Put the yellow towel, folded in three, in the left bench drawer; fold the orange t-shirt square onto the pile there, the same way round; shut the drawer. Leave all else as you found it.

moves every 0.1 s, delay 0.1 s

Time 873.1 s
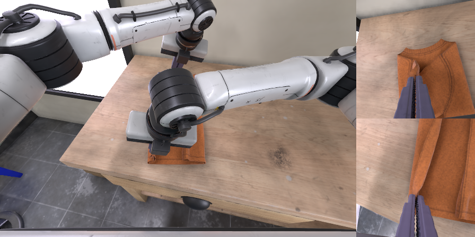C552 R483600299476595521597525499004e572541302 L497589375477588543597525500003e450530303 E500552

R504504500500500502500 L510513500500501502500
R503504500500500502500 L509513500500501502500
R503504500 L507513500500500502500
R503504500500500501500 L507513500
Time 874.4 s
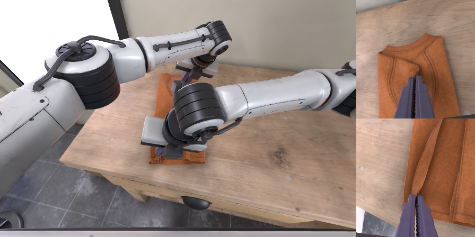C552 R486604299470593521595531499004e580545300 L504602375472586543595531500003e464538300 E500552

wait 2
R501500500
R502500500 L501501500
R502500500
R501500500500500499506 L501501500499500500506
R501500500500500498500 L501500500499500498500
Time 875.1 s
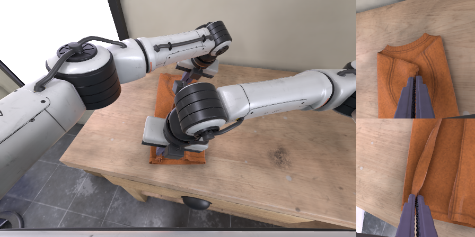C552 R487604299470593521595531499004e580545300 L505602375472586543595531500003e464538300 E500552

R501500500500500496514 L501499500500500496515
R500499500500500495500 L499498500501500496500
R499498499500500496510 L500498500500500496521
R500498500500500495500 L500499501500500495500
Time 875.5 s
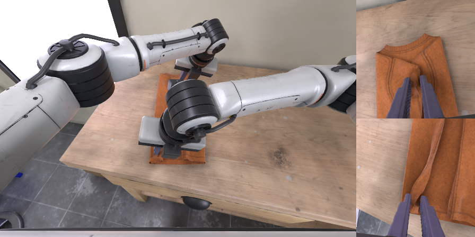C552 R487603299476595521597525499027e577544301 L505602375477587543597526500028e461538301 E500552

R500498500500500494509 L499499500500500494509
R499498500500500493500 L498498500500500493500
R498498500500500493510 L498498500500500493510
R499498500500500494500 L499498500500500494500
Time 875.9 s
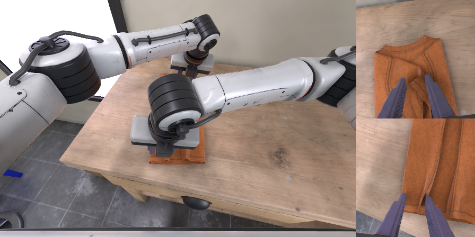C552 R487602299484597521599516499046e571541302 L504601375485589543599516500046e454538303 E500552

R499499500500500494505 L498499500499500494505
R499500500500500493500 L499500500499500493500
R499500500500500492500 L499500500500500492500
R500501500500500492500 L499502499500500492500
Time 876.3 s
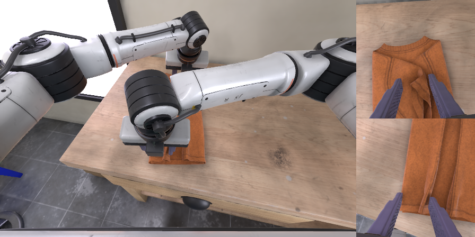C552 R486602299494598521600506499052e564538303 L504601375494590542600506499052e447538304 E500552

R500502500500500492503 L500503500500500492503
R500502500500500492500 L500503500500500492500
R500503500500500493500 L500504499500500492500e483502500
R500504500500500493500 L500505499500500492500e483504499
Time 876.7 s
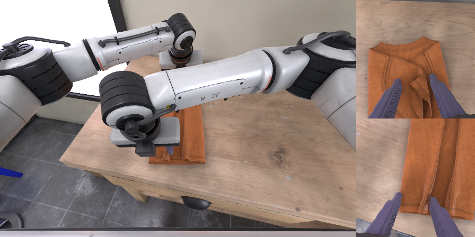C552 R486603299506598521600494499055e555536303 L504602375506590542600494500055e439540304 E500552

R500503500500500493500 L500504500500500494500
R499502500 L500503499500500496500
hold
hold
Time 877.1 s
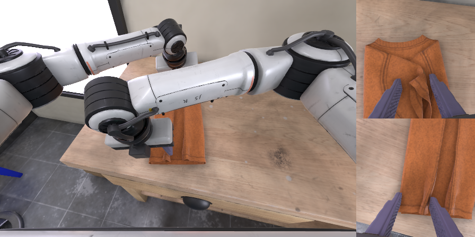C552 R486604299514597520599486499055e550536303 L504603374513590543599486500055e433542304 E500552

hold
hold
R503500500 L502500500
R505500500 L504501500
R506500500 L506501500
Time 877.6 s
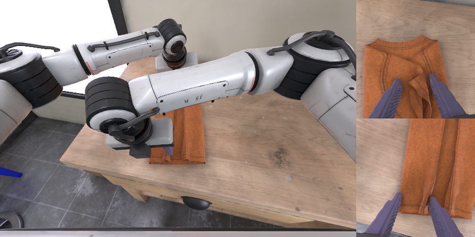C552 R486604299514597520599486499055e550536303 L504603374513590543599486500055e433542304 E500552

R507500500 L506501499
R508500500 L507500499
R508499500 L507500499
R509499500 L508499499
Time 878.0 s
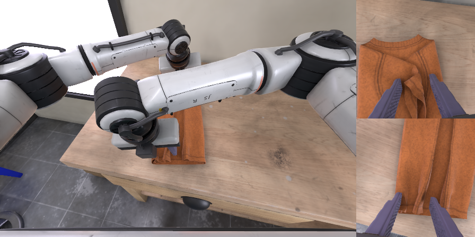C552 R489604299513597521599486499055e553536303 L507604374513590542599486500055e436543304 E500552

R509499500 L508499499
R510500500 L509498499
R510499500 L509498499
R511499500 L509498499
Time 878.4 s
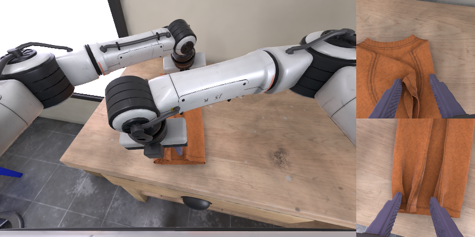C552 R493604299513597521599486499055e557536303 L510603374513590542599486500055e439542304 E500552

R512499500 L510498499
R513497500 L510498499
R513495501500500500500 L511499499
R514492501501500501500 L512500499
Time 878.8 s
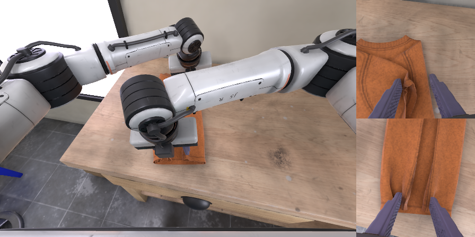C552 R499603299513597521599486499055e562535303 L515602373513590542599486500055e443542304 E500552

R515489501501500502500 L513501499
R517487502501499502500 L512501499
R518487503501499502500 L511501499
R521488505501497502500 L507500500
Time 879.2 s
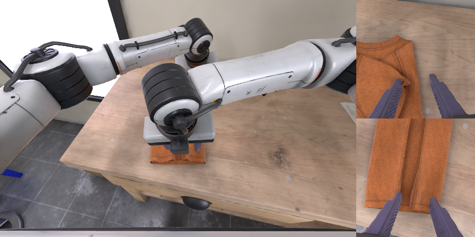C552 R505599299511597522599489500055e571533303 L520603373513590542599486500055e448542304 E500552

R523488507502496503497 L504499500500500501500
R525489509502495503500 L501496501500500502500
R527489511502495502500 L500492501500500502497
R529490513502496502497 L498487501500500502500
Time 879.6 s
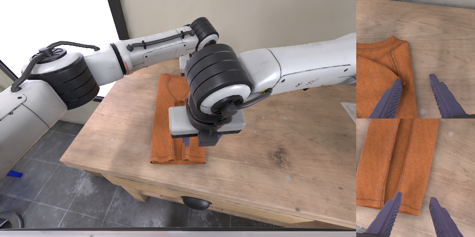C552 R515593302505597525600494506054e586531299 L522602373511590542599488500055e451541303 E500552

R530490515502496503497 L497483502500500502496
R531490515502496503500 L497481502500500502500
R531491515502496502500 L496480502500500502500
R531491515502496502500 L495480502500500502500
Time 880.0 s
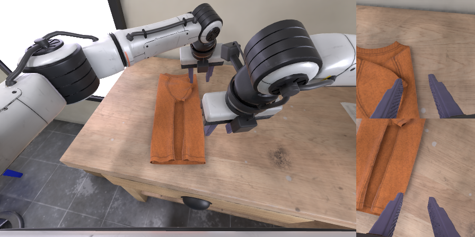C552 R529589308499596529599498512049e604531289 L521595373509590542600491499051e453538303 E500552

R528492514501497502500 L494482501500500502500
R517496509501498501500 L496489501
R505499503
L499500501
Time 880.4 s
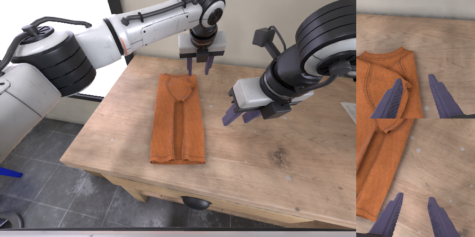C552 R540586314494595530599501517049e616532278 L519588374507590543600493499051e453534303 E500552

hold
L500499499
R500500499500497500500 L493498497499497500500
R499500498500494500500 L485497496498494500500e489493501
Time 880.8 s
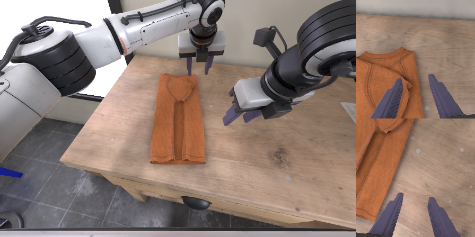C552 R540586314494595531599500517049e616532278 L519588374507590542600493499051e453534303 E500552

R498500498500493500500e503498497 L481497494497493500500e487494501
R498500498500493500500 L479498493496493500497
R498500498500492500500 L479497492496492500500
R497501497500491500500 L478498492496491501500
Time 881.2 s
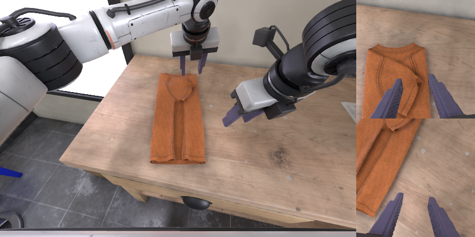C552 R539585313492595530596500527049e618531277 L511586372503592539599493510051e447531304 E500552

R497501496501491500500 L478498491496491501500
R497501496501491501500 L478498490496491500500
R497501497500491501500 L478498489496490500500
R496501497500490500500 L479498487496490500500
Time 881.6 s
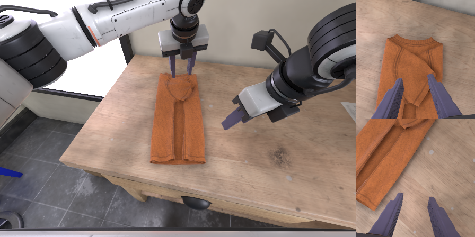C552 R538585312487595530592500540049e619532275 L501585368497594534597494523048e440531304 E500552

R496501496500489500500 L480499486496490500500
R496501496500489500500 L480499486495490500500
R496502496501490501500 L482500484495489500500
R495502496501489501500 L484500482495489500500
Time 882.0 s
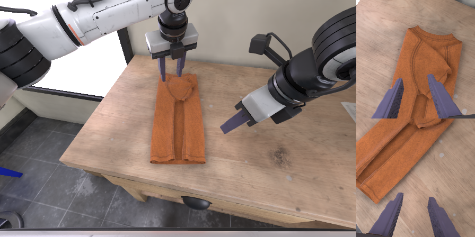C552 R536586310482595527584500554049e620533274 L492584362493596528592495539048e434531304 E500552

R495502495500488500500 L486500481495489501500e492496499
R494502495500489500500 L488500480495488500500
R495502495501489500500 L491500478495487498500
R494502495501488500500 L495501476496487496500
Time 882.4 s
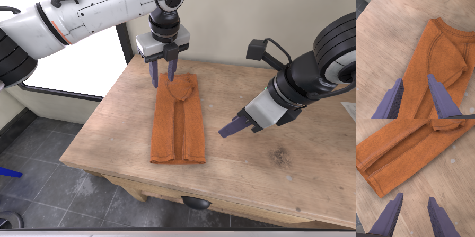C552 R534587308478594525575500566049e621534273 L487584355489597521585498552048e429530303 E500552

R493503495500488501500 L496502474497486496500
R492503495500488501500 L497503471497486495500
R491503495501488500500 L499504469497486494500e482498496
R488504495501488500497 L499506467497485494500e481496495
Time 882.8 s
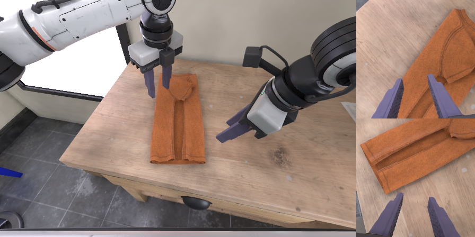C552 R531588306472594520560500580049e621535272 L484585342492599513570496571048e422533302 E500552

R486505494501487501497 L499506466497485494500e482503495
R485505495501488501500 L500508466496485494500e484507495
R484506495501488500500e492501510 L501508466496485494500e485508495
R484506495500488500497 L502508467497486494500
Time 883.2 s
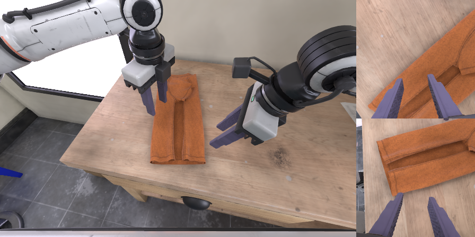C552 R525590304468593517543499590049e619537275 L484588327499600508552493585048e413533300 E500552

R485506495501488501500 L502508469497486494500
R485507495501488501500 L502509471497486495497
R486507496501488500500 L503508473497486495500
R487507496500488500500 L502508476497486494497
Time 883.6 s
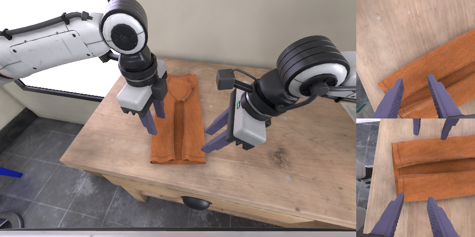C552 R518593301465593511526498597046e615539280 L484592313506600505531493595048e407538298 E500552

R489507496500489501500 L502509480497486494500
R491507496501489501500 L502509483497487495500
R494507497501490501500 L503509487497489495500
R497507498501492500500 L502509491498490496500
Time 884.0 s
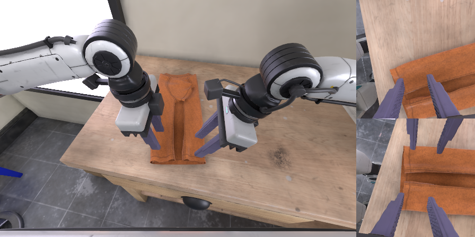C552 R513596300463593506508497600046e612541283 L485596304514599504510495599045e402543295 E500552

R498508498 L502509494499494498500
R498508499500499500500 L501509495
R498508499 L500509495
R499508499 L500509496
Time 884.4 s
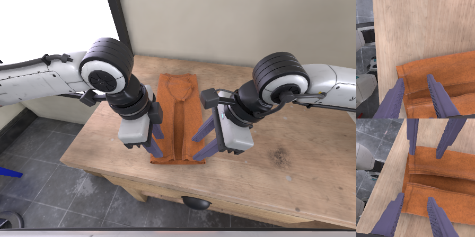C552 R512600299463593503501497600046e611543284 L486600301517598504500496600045e401546294 E500552

R499509499 L501510497
R499509499 L501510497
R499509500501500500500 L500510497501500500500
R500508500 L500509499
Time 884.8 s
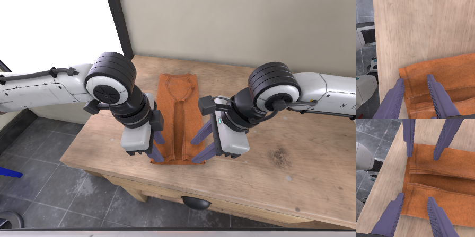C552 R511604298463593503501497600046e611545284 L486604299517598503500496600045e400548293 E500552

R500507500 L500509499
R500507500 L500508500
R500505500 L500505500
hold
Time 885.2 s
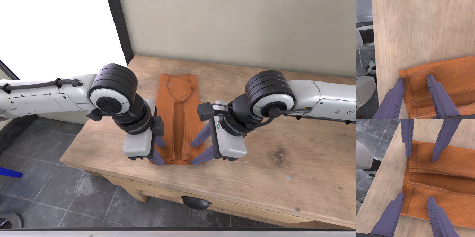C552 R511607299463593504500496600046e611547283 L486607299517598505500495600045e400550293 E500552

hold
R500503500500500500490 L500503500500500500490
R500502501500500500490 L500503501500500500490
R500502501500500500490 L499503501500500500490
hold
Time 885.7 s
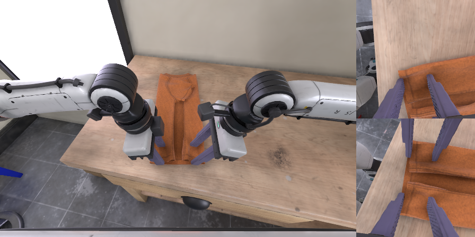C552 R511607299462593504500496600046e611547283 L487607299517598504500496600045e400550293 E500552

R500502501500500500490 L500503501
L500502501501500500497
hold
hold
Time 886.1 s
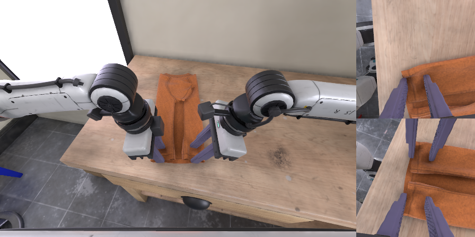C552 R511607299462592504500496600036e611547283 L487607299518598504500496600033e400550293 E500552

hold
R501502501501500499496 L500502501500500501496
hold
R500502502500500500500 L499502502
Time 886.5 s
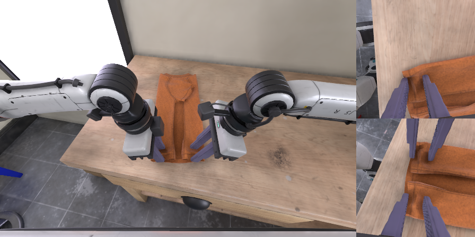C552 R511607299462593504500496600029e611547283 L487607299517598504500496600029e400550293 E500552

hold
R501502501500500500496 L500502502500500500496
R501502501
hold
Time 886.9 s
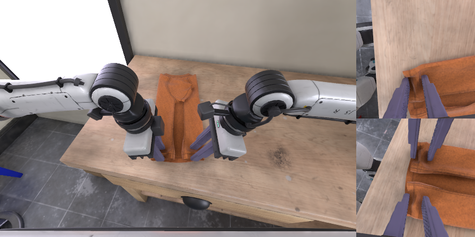C552 R511607299462592504500496600025e611547283 L487607299517598504500496600025e400550293 E500552

hold
R501502502500500499495 L500502501500500500495
L500502502
hold
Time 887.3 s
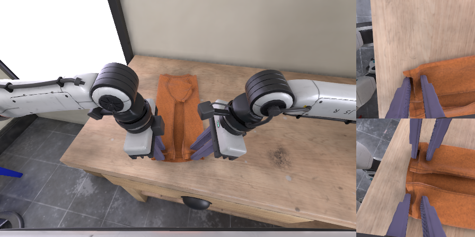C552 R511607299462593504500496600020e611547283 L487607299517598504500496600020e401550293 E500552

hold
R500502501500500500496 L499502501501500500496
R500502502
L499502501500500500500
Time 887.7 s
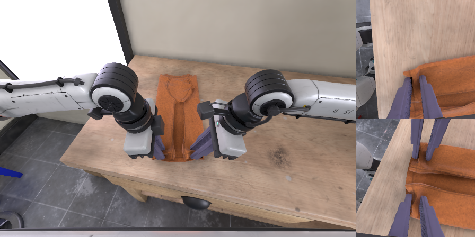C552 R511607299462593504500496600017e611547283 L487607299517598505500495600017e400550293 E500552

hold
hold
R501502501500500500495 L500502501500500500495
L500502502
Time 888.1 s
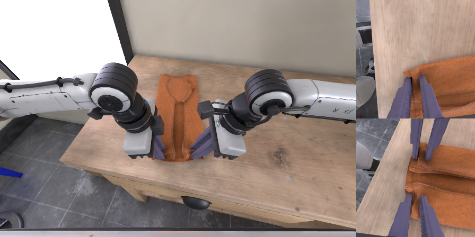C552 R511607299462593504500496600012e611547283 L487607300518598504500496600012e400550293 E500552

hold
R500502501
R500502501500501499497 L499502501500500501497
R501502501500501499497 L499502501500500501505
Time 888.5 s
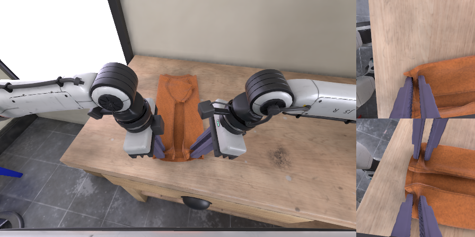C552 R511607300462592504500496600009e611547283 L487607300518598504500495600009e400550293 E500552

R501502501500500500497 L499502501500500500509
hold
R500502500
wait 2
R500500500 L500500500
R500500500500500500505
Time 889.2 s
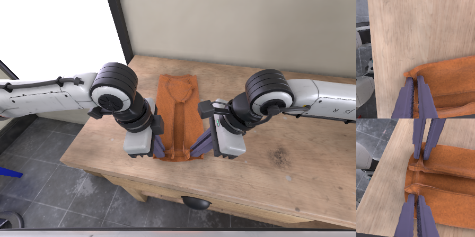C552 R511607300462592504501496600007e611547283 L486607300518598504501495600009e400550293 E500552

hold
hold
hold
R500497500500500500493 L500497500500500500492
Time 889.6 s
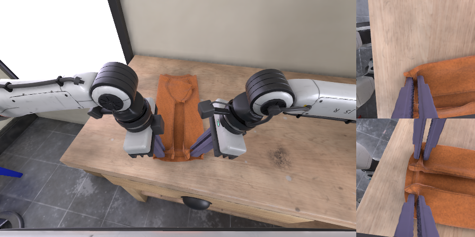C552 R511606300462592504501496600012e611547283 L487607300517598504500495600008e400550293 E500552

R500494500 L500494499
R500491499 L500491499
R500490497499500500500 L500490498
R500489497 L500488497499500500500
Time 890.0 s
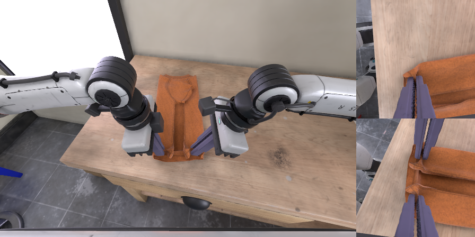C552 R511604299462592504501496600005e611546283 L486605300517598505500495600005e400549293 E500552

R500488497 L500487496
R500486496500500499500 L500487496
R500485494499500499500 L500486495
R500484492 L499484492499500500500
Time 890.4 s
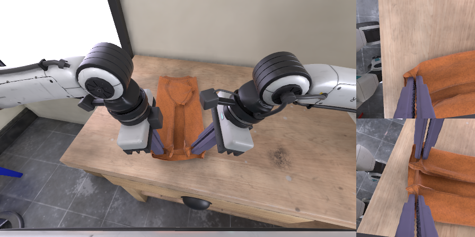C552 R511598298463593504501496600005e611543284 L486598298517598504500496600004e401546294 E500552

R500482489499500500500 L500482489
R500480487498500500500 L500480486498500500500
R500479484 L500479484
R500478484 L500478484
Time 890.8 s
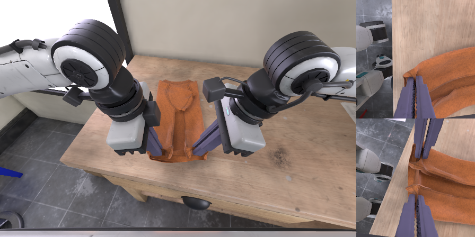C552 R511589292463593502501498600005e610539284 L486590293518598502500498600004e401542294 E500552

R500479485499500500500 L500478485499500500500
R500480489498500500500 L500480488498500500500
R500482493 L500482494
R500483499 L500483499
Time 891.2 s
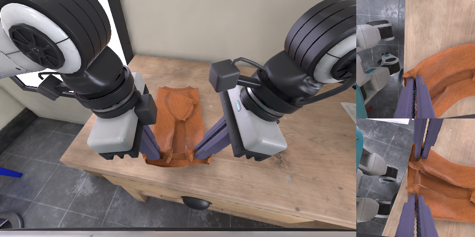C552 R511580287463593501501499600005e610534285 L486581287518598501500499600004e403537295 E500552

R499483503e499490501 L500484503
R500485506e500490500 L500485506
R500487507 L500487507
R499490508 L500490508
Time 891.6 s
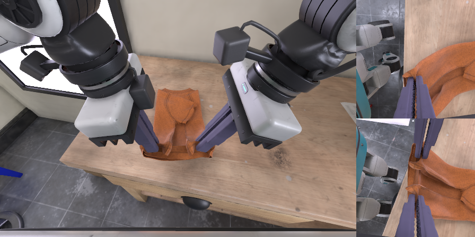C552 R512573288463593500501500600005e609530285 L486574288518598500500500600004e404533296 E500552

R499492509499500500500 L500492509
R500494511 L500494511499500500500
R501495512499500500500 L500495512
R500496514499500500500 L500496513499500500500
